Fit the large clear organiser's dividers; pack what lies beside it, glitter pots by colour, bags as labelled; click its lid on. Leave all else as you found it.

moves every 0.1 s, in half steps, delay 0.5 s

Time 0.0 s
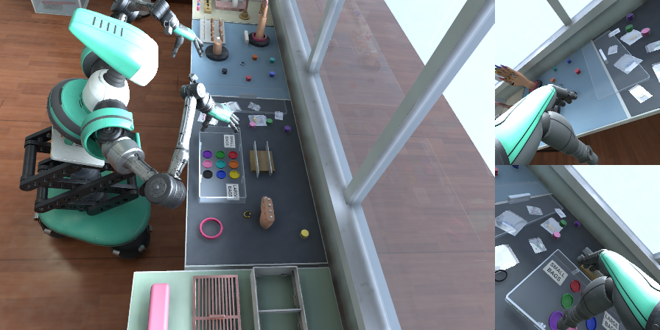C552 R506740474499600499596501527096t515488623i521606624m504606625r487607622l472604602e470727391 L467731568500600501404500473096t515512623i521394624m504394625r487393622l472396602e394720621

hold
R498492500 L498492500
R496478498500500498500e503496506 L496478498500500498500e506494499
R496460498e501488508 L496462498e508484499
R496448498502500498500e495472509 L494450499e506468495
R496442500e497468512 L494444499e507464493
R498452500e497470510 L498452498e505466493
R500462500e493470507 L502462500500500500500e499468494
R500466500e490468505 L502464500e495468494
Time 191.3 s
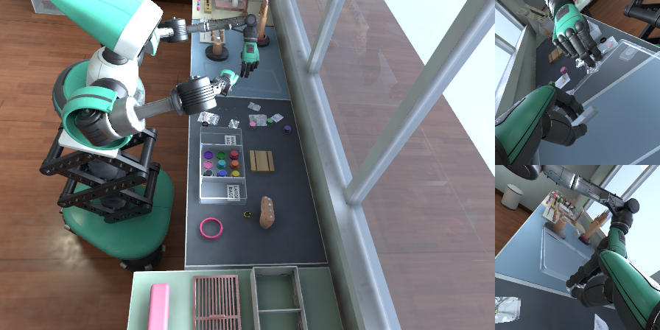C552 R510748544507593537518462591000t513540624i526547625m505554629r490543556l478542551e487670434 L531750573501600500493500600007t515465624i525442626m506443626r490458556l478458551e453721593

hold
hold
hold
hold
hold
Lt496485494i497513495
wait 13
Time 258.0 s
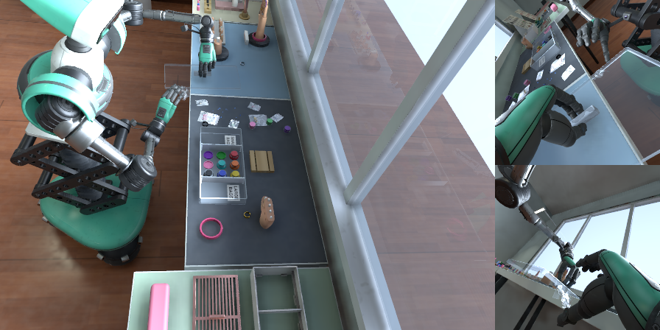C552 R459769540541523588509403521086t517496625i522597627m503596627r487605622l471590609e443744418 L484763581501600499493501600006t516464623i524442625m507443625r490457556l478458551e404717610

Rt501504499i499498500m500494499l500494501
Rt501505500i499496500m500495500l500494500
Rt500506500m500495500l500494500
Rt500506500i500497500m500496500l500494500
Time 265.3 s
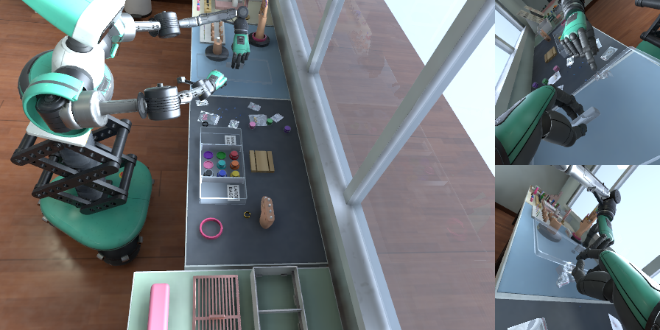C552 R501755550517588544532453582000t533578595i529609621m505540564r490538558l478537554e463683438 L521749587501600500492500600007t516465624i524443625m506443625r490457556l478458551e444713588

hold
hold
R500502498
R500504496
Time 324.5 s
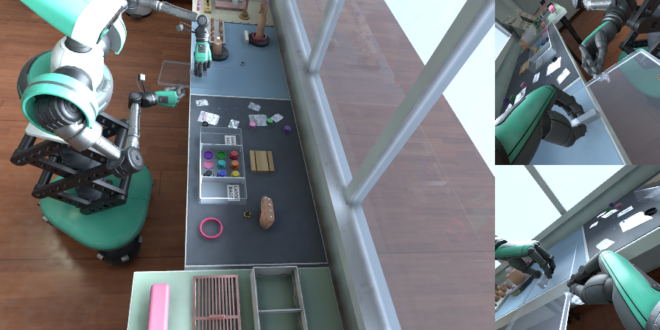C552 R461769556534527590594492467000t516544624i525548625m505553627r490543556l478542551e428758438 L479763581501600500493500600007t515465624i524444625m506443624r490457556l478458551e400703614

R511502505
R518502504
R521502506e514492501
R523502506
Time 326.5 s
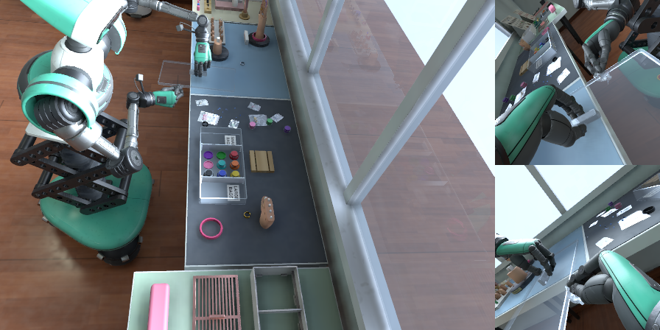C552 R459769556535527590594492466000t516545624i525548625m505554627r490543556l478542551e427758439 L479763581501600500493500600007t515465624i524444625m506443624r490457556l478458551e400703614

R521502506
R523502506
R523502506
R521500506
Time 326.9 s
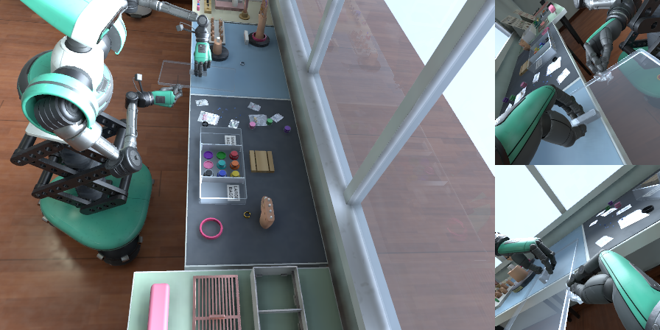C552 R458769556534527590594492467000t516545624i525549625m505555628r490543556l478542551e427759439 L479763581501600500492500600007t515465624i524444625m506443624r490457556l478458551e400703614

R521500506
R511500505
R496502504
R492508505
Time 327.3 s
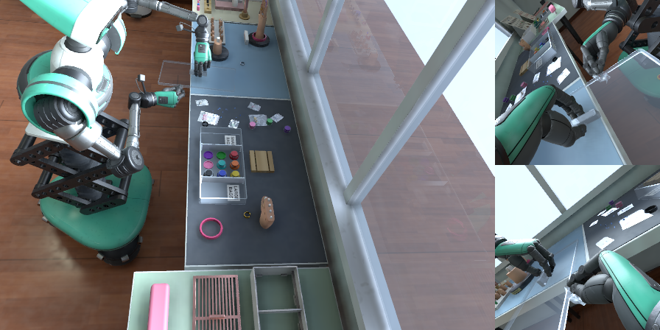C552 R462769556534527590594492467000t516545624i525549625m505554628r490543556l478542551e428758438 L479763581501600500492500600007t515465624i523444625m506443624r490457556l478458551e400703614

R494514505
R496520504
R498524502
R502528500
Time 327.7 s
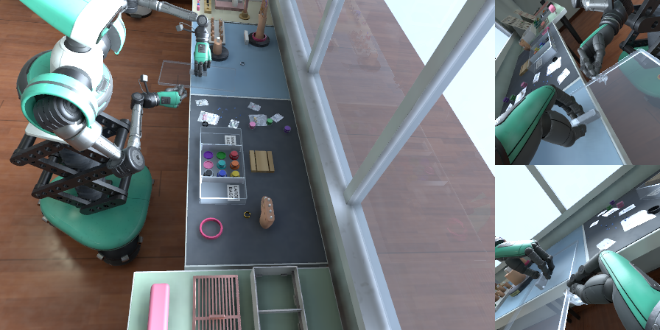C552 R464769556533527590594492468000t516545624i525549625m505554628r490543556l478542551e429757438 L479763581501600500492500600007t514465624i523444625m506443624r490457556l478458551e400703614

R506532499
R506526499
hold
hold
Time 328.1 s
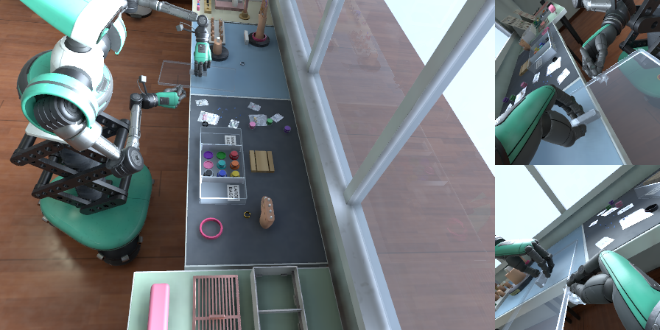C552 R462771556534526590594492467000t517546624i526550626m505554628r490543556l478542551e428758438 L479763581501600500492500600007t515465624i524444625m506443624r490457556l478458551e400703614

hold
hold
hold
hold
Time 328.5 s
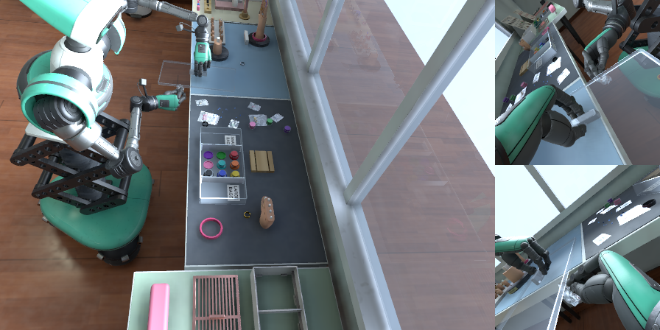C552 R462774555534525591594492467000t517547623i526550626m505554628r490543556l478542551e427758438 L479763581501600500492500600007t514465624i523444625m506443624r490457556l478458551e400703614

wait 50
R504514500t501522489i493486494m499483490
R502516498t501524488m499482490
R496518496i494484493
R488508499t500525487i497480492e500500500
R486508497m497482489
R488506499
R498508500
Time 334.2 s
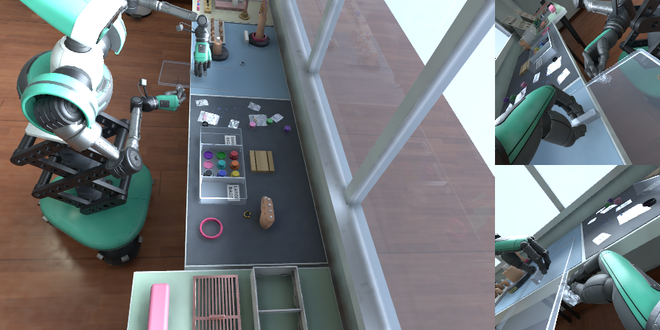C552 R462775555534526590594492467000t518546623i522553627m508555628r490543556l478542551e427758438 L479763581501600500492500600007t515465624i523444625m506443624r490457556l478458551e400703614

R508510503
R516512502
R518512502i495482492
R520508502
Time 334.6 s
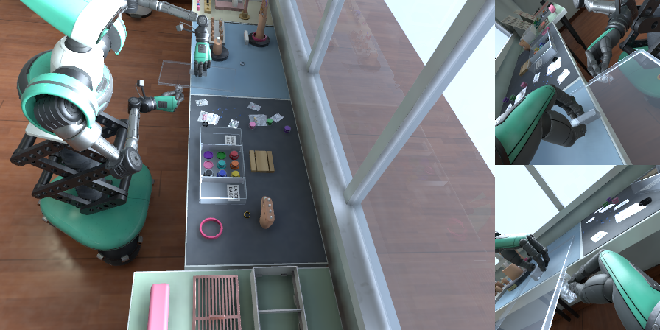C552 R460775555534526590594492467000t518546623i524553626m507555628r490543556l478542551e427758438 L479763581501600500492500600007t515465624i524444625m506443624r490457556l478458551e400703614

R518508502
R508510499
R496512498
R494512499
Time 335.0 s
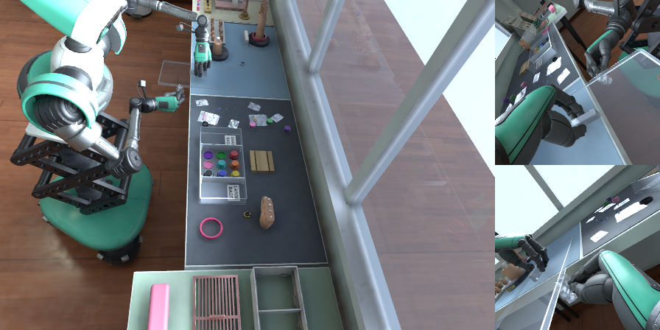C552 R462776555534526590594492467000t518546623i524552626m507555628r490543556l478542551e427758438 L479763581501600500492500600007t514465624i523444625m506443624r490457556l478458551e400703614

hold
hold
hold
hold
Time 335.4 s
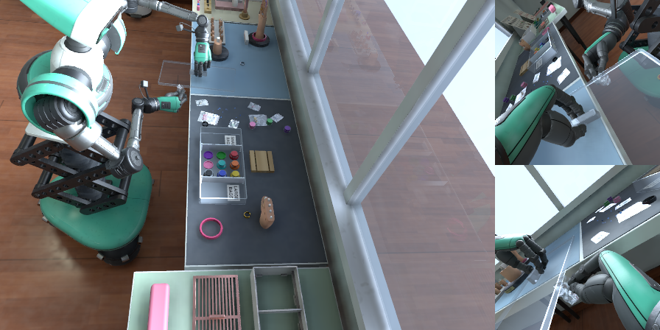C552 R464776555534526591594492467000t517546623i524552626m507555628r490543556l478542551e428758438 L479763581501600500492500600007t514465624i523444625m506443624r490457556l478458551e400703614

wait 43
R502512502500500500500
R501514506510502497500
R501516510521504492500
R501514512527502489500
R499514514529500489500e472510525
R500512516531500489500e465512529
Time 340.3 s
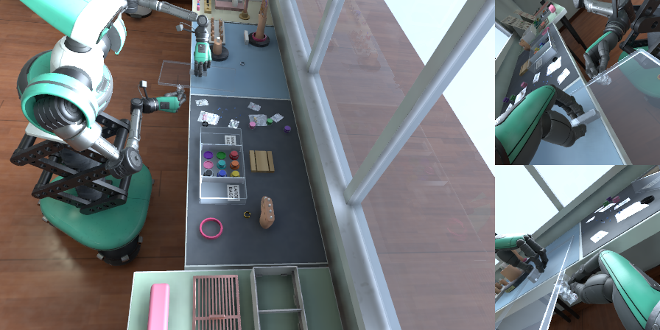C552 R463776555534526591594492467000t518547623i524552626m507555628r490543556l478542551e427758438 L479763581501600500492500600007t514465624i523444625m506443624r490457556l478458551e400703614

R498510518529500489500e465510535
R498506520525498492500e471504537
R498504520521498492500e479498538
R496504520516498495500
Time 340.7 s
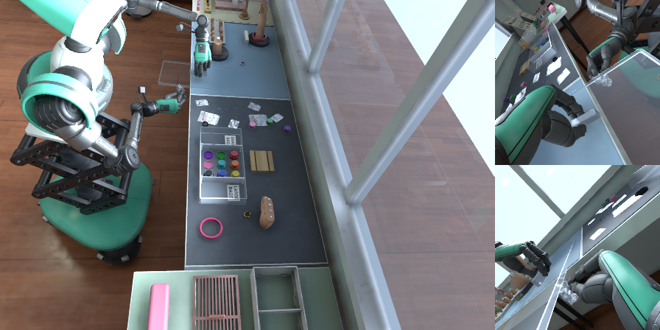C552 R463776557537508593593491464000t517547623i524552626m507555628r490543556l478542551e425759441 L479763581501600500492500600007t514465624i523444625m506443624r490457556l478458551e400703614

R496502520510498497500
R496500520506498497500
R498500520504498498500e502490526
R498500518502498500500e506490520
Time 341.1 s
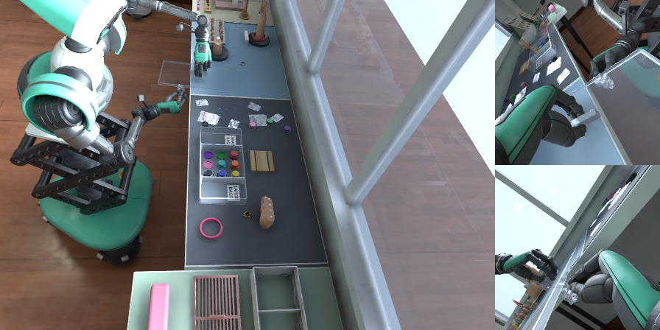C552 R463777559537484591592491461000t518547623i524553626m507555628r490543556l478542551e417761449 L479763581501600500492500600007t515465624i524444625m506443624r490457556l478458551e400703614

hold
hold
hold
hold
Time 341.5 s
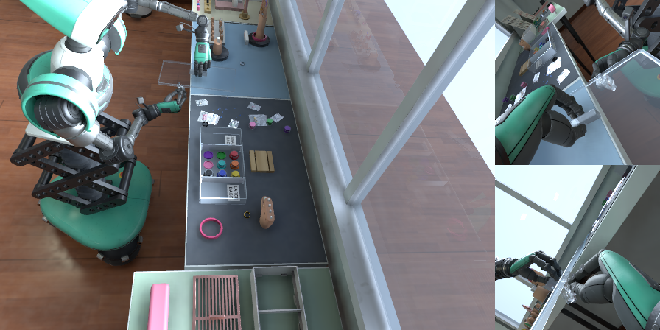C552 R463776561537478590591492460000t518547623i524553627m507555628r490543556l478542551e417760453 L479763581501600500492500600007t515465624i523444625m506443624r490457556l478458551e400703614

hold
hold
hold
hold
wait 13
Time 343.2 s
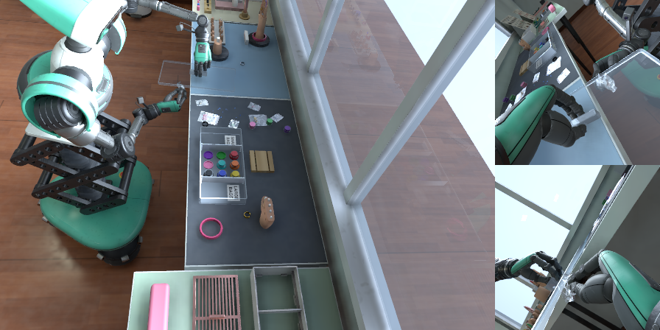C552 R463776562537477590591492460000t518547623i524553627m507555628r490543556l478542551e417759455 L479763581501600500492500600007t514465624i523444625m506443624r490457556l478458551e400703614

hold
hold
hold
hold
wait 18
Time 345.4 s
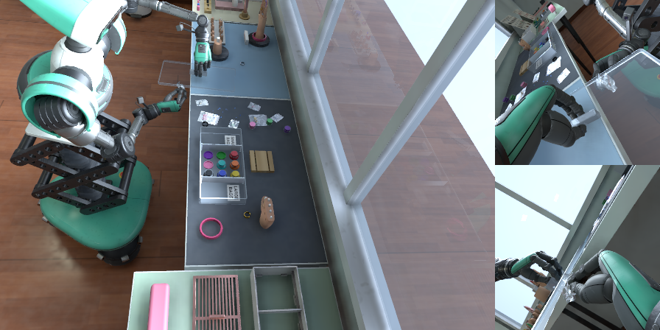C552 R463776562537477590591492460000t518547623i524553627m507555628r490543556l478542551e417759455 L479763582501600500492500600007t514465624i523444625m506443624r490457556l478458551e400703614

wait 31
R498504504494490503500t500523488i495481492e502506480
R498504496490484503500t500522490i495482493m498482490e502514454
R499502490482484506500t500521490e498518440
R501498486474486506500t500520490i493484493
R498492480471492509500m501488493
R498488478469498509500t499518491i493485494
R502484478467500509500i498480492m501495496
R502478482467500509500m502495497
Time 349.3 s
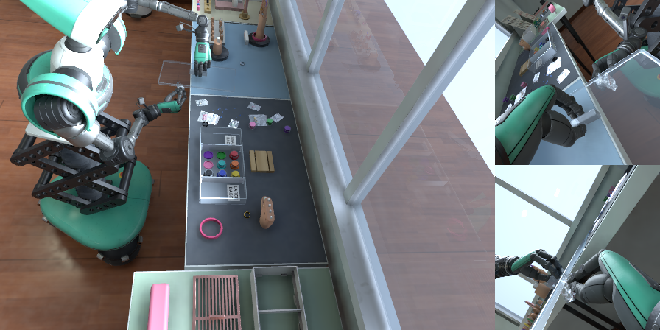C552 R462777560531481593594492467000t519548623i528552626m505553627r490543556l478542551e417762447 L479763582501600500492500600007t514465624i524444625m506443624r490457556l478458551e400703614

R501474486467502509500t499510495i495486495m502498499e500502478
R499472492469504509500t498504498i494493497m502500500e507498493
R500470498469504509500
R498470504467504509500i495489496
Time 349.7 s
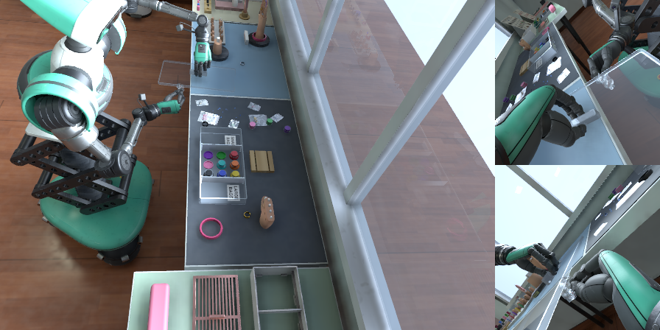C552 R461775557527500596596492473000t517549622i521556627m503544623r490543556l478542551e417763438 L479763582501600500492500600007t514465624i523444625m506443624r490457556l478458551e400703614

R497470508467504509500t497507498i495488496
R497470512469504509500t497509496m500499499
R496470516471504509500t497512495i495486495m500498499e526482546
R496472518475504508500t497513494i494485495m500496498e537474551
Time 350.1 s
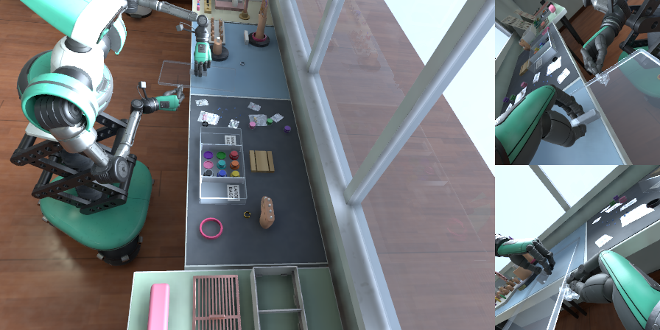C552 R461771554527524593596492474000t520549623i527554627m505545623r490543556l478542551e416764433 L479763582501600500492500600007t514465624i523444625m506443624r490457556l478458551e400703614

R494478523480504506500t498515493i494484494m499495497e525478548
R494484525488504503500t498518491i493483493m499493495
R494490527496504502500
R494494525500504500500i493485494
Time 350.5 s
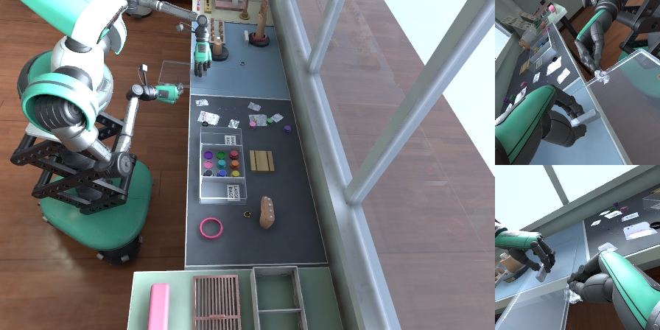C552 R460766555527547584596493473000t520549623i526554627m506545623r490543556l478542551e418763439 L479763582501600500492500600006t514465624i523444625m506443624r490457556l478458551e400703614

R496498522
R498502520502500500500t500515493
hold
R497500514
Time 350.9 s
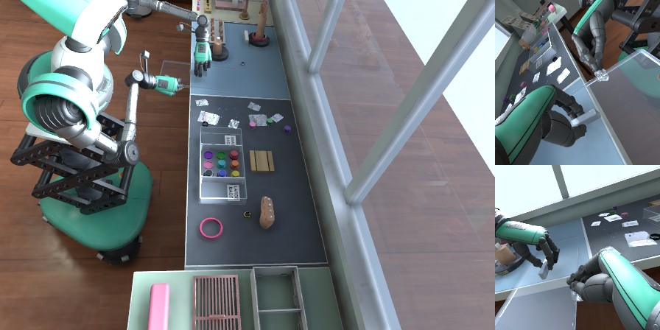C552 R459763559527561575596493471000t518550623i527552626m504546624r490543556l478542551e423759449 L479763582501600500493500600007t515465624i524444625m506443624r490457556l478458551e400703614

hold
hold
hold
hold
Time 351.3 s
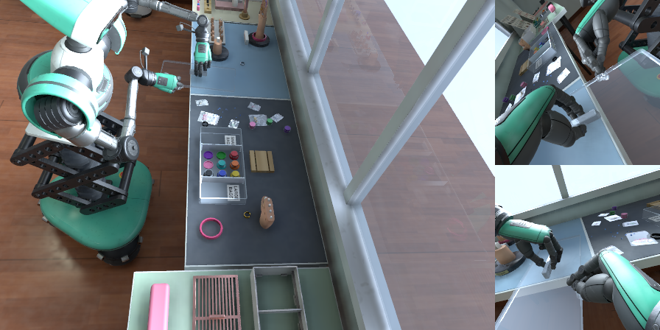C552 R459763562528562573595493469000t517552622i526551626m503547623r490543556l478542551e421758453 L479763582501600500492500600007t514466624i523445625m506443624r490457556l478458551e400703614

hold
hold
hold
hold
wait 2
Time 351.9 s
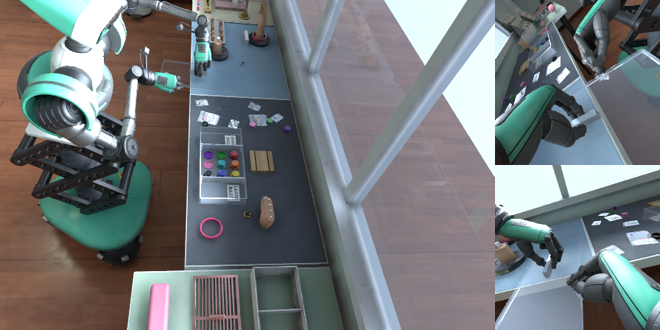C552 R458763562528562573595493469000t517552622i526551626m503547623r490543556l478542551e421758453 L479763582501600500492500600007t514466624i523445625m506443624r490457556l478458551e400703614

hold
hold
hold
hold
hold
hold
hold
hold
hold
hold
hold
hold
R501500510
hold
hold
hold
hold
hold
hold
Rt501513493
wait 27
Rm501495498
R505500508
R509500509
R507502509
R505506508
R502508504
R502508502
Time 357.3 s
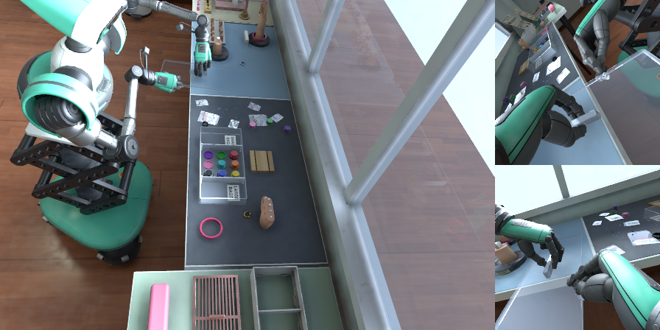C552 R458763563528561574595493469000t516553621i526550626m504544622r490543556l478542551e422758453 L479763582501600500492500600007t514466624i523445625m506443624r490457556l478458551e400703614

R504508498t502510496i496490496m500502501
R503506494t502503499i497493497m501505503
R503504490t501501500i497494498m501506504
R505504489
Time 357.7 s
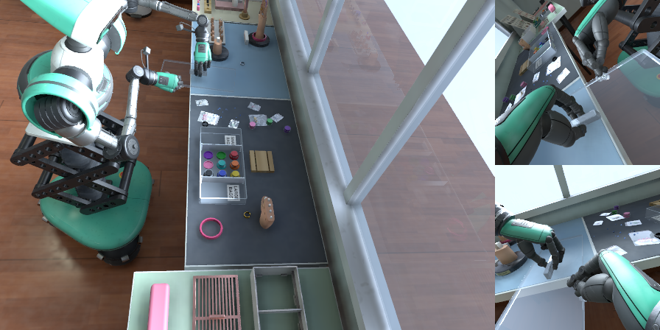C552 R459763563528561574595493470000t515553621i525549625m505540620r490543556l478542551e422758453 L479763582501600500492500600007t514466624i523445625m506443624r490457556l478458551e400703614

R505504489t501505498i497492497m501504503
R505504487t501508497i497491497m500503502
R505506487t502510496i496490496m500502501
R503504490t501507497i496492497m500503502
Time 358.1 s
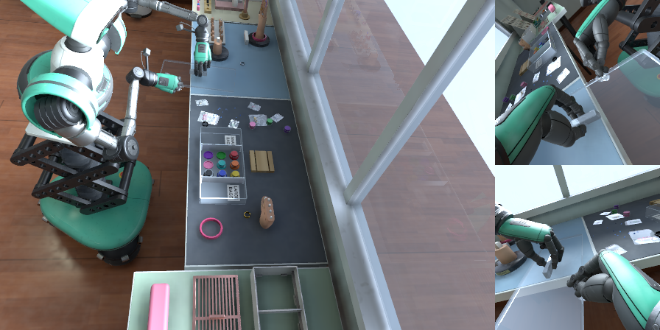C552 R459764563528561574595493470000t515553622i525549625m505539620r490543556l478542551e421758452 L479763582501600500492500600007t514466624i523445625m506443624r490457556l478458551e400703614

R503504492t501502499i497494498m501504503
R503506494
R504504496e507498493
hold
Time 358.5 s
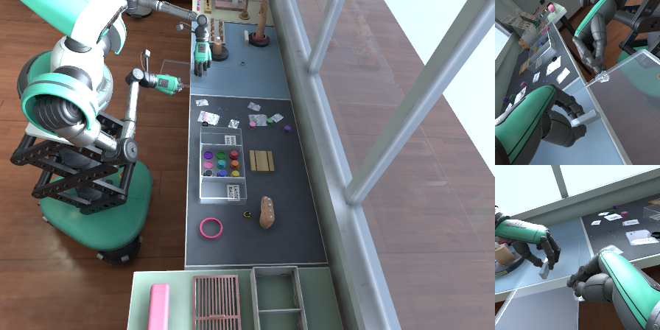C552 R460764560528561574595493469000t515552622i525548625m505540620r490543556l478542551e421759450 L479763582501600500492500600007t514466624i523445625m506443624r490457556l478458551e400703614

hold
hold
hold
hold
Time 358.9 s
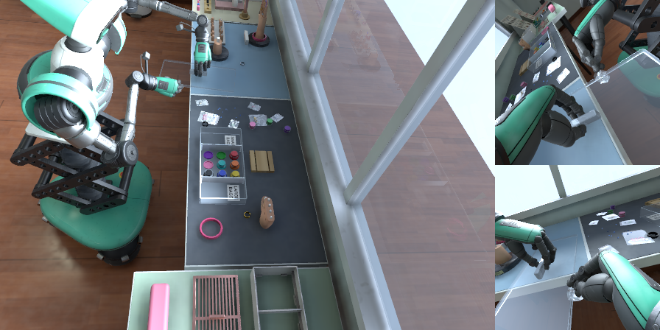C552 R460765558528561574595493469000t515552622i525549625m505540621r490543556l478542551e421760448 L479763582501600500492500600007t514466624i523445625m506443624r490457556l478458551e400703614

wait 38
R504504498
R506508495
R505512493
R503516492
R501520494
R502520496
